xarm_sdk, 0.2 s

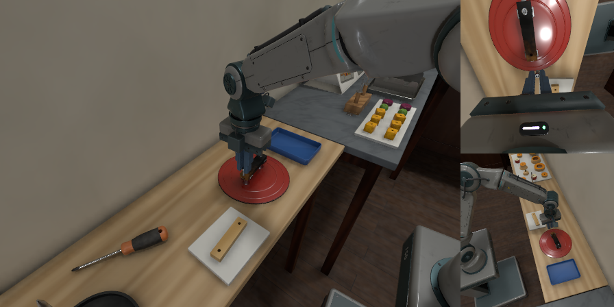R 567 5 101, 0 0 -100, -100 4 0, 9. Base. Camera 340 392 507, 44 -64 -63, -83 -55 -2
arm.set_servo_cartesian([567.2, 5.0, 101.3, -179.7, 0.1, -92.0])
arm.set_gripper_position(73)
base.move(0.0, 0.0, 0.0)

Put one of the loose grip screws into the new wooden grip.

arm.set_servo_cartesian([549.5, 61.2, 102.5, -180.3, 0.1, -119.7])
arm.set_gripper_position(0)
